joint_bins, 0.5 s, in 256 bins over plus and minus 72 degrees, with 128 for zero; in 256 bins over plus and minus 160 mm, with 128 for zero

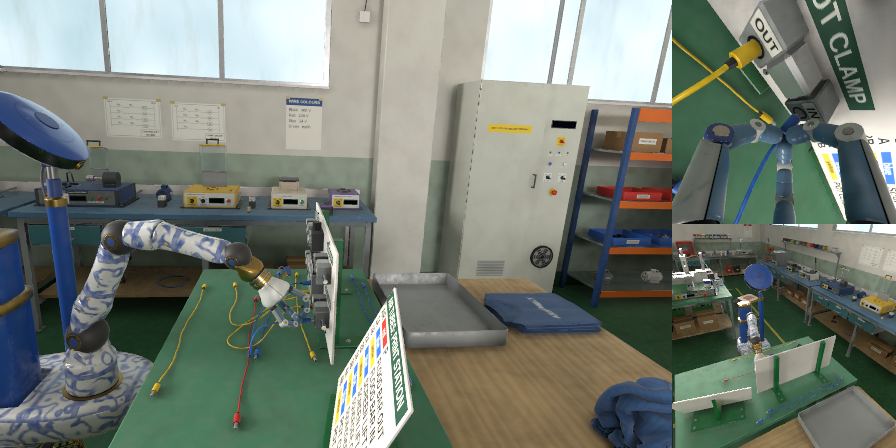R joints 18 18 4 83 9 36 45, 682 -133 110, 69 -6 -72, 29 -89 36, 5, tips 0 -11 132, 10 6 131, -8 5 133. Torso joints 298. Base. Camera 630 -1165 647, 13 96 -24, 99 -12 4

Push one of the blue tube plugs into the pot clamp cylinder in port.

126 133 127 121 126 130 130 0 128 128 128 128 128 128 128 128 128 128 128 128 128
